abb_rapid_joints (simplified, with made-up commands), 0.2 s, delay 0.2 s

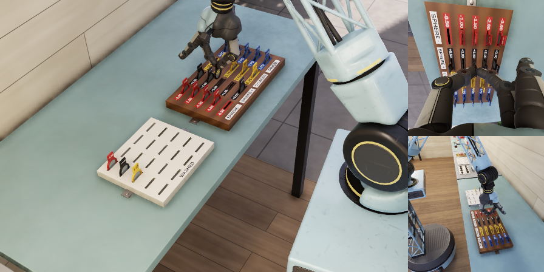R joints 16 37 -31 109 35 38 -60, 572 -399 114, 10 -1 -100, 99 -14 10, 0, tips 0 -12 175, 30 101 175, 0 10 178, -30 101 175. Torso joints 542. Camera 69 738 996, 32 -65 -69, -91 -41 -4
MoveAbsJ [15.5,36.7,-30.5,109.1,34.6,38.4,-59.6], v10, fine, tool0;
g_MoveTo 0.0;
Set_thumb [0.0,-11.7,175.4];
Set_index [30.3,100.6,174.8];
Set_middle [0.0,9.6,177.7];
Set_ring [-30.3,100.8,174.7];
Set_torso [542.4];

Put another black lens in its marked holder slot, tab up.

MoveAbsJ [18.0,38.8,-28.9,108.2,36.0,36.8,-61.7], v50, fine, tool0;
g_MoveTo 0.2;
Set_thumb [0.0,-2.4,171.6];
Set_index [30.3,106.7,170.1];
Set_middle [0.0,-4.6,171.7];
Set_ring [-30.3,106.7,170.1];
